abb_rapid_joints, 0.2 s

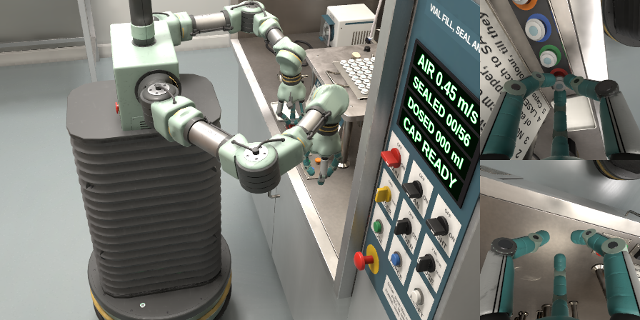R joints 94 65 -83 107 -128 123 106, 449 -372 125, 0 0 -100, 26 96 0, 34, tips 0 -25 147, 22 13 147, -22 12 147. L joints 90 15 -93 98 -128 103 -119, 489 8 47, 9 -1 -100, -98 -17 -9, 13, tips 0 14 146, 14 -8 146, -12 -7 146. Torso joints 256. Base. Camera -29 -1459 1093, 18 76 -62, 98 -22 1
T_ROB_R: MoveAbsJ [93.9,64.7,-83.3,107.1,-128.3,122.9,105.6], vmax, fine, tool0;
T_ROB_R: g_MoveTo 33.8;
T_ROB_R: Set_thumb [0.0,-24.7,146.9];
T_ROB_R: Set_index [21.6,12.6,146.8];
T_ROB_R: Set_middle [-21.8,12.4,146.7];
T_ROB_L: MoveAbsJ [90.4,15.2,-93.5,98.4,-127.8,103.2,-119.0], vmax, fine, tool0;
T_ROB_L: g_MoveTo 13.4;
T_ROB_L: Set_thumb [0.0,14.3,145.9];
T_ROB_L: Set_index [13.6,-7.6,146.4];
T_ROB_L: Set_middle [-12.4,-7.0,146.3];
Set_torso [256.1];
Set_base [0.0,0.0,0.0];

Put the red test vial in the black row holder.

T_ROB_R: g_MoveTo 33.7;
T_ROB_R: Set_index [21.9,12.7,146.9];
T_ROB_R: Set_middle [-21.2,12.7,146.9];
T_ROB_L: MoveAbsJ [89.7,14.3,-93.3,92.4,-123.2,103.8,-124.7], vmax, fine, tool0;
T_ROB_L: g_MoveTo 0.0;
T_ROB_L: Set_thumb [0.0,3.4,140.3];
T_ROB_L: Set_index [-1.1,1.2,137.7];
T_ROB_L: Set_middle [2.3,1.1,137.5];
Set_base [0.1,-0.1,0.0];
